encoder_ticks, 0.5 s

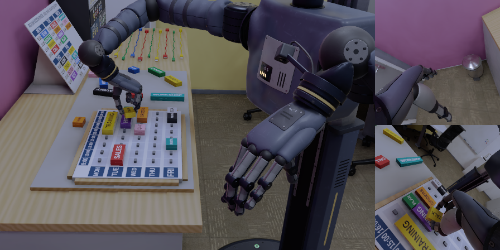R joints 92 66 -106 102 -67 103 45, 371 -360 79, 0 -1 -100, -99 15 0, 16, tips 15 25 124, 16 67 125, 7 45 63, -10 42 56, -22 42 51. L joints 77 86 -51 126 81 -82 39, 440 360 276, 0 0 -100, -100 0 0, 96, tips 15 12 123, 21 -106 124, 4 -106 125, -13 -107 122, -28 -104 102. Torso joints 653. Base. Camera 790 743 638, -44 -77 -46, -88 48 3
3092,2800,839,3207,1283,3215,2554,16,15,25,124,16,67,125,7,45,63,-10,42,56,-22,42,51,2920,3030,1463,3480,2968,1111,2494,96,15,12,123,21,-106,124,4,-106,125,-13,-107,122,-28,-104,102,653,0,0,2048

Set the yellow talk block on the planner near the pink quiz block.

3058,2757,855,3351,1358,3010,2883,1,16,39,121,17,54,121,7,45,63,-11,43,56,-22,42,51,2922,3029,1463,3481,2968,1109,2495,96,15,12,123,21,-106,124,4,-106,125,-13,-107,122,-28,-104,102,653,0,0,2048
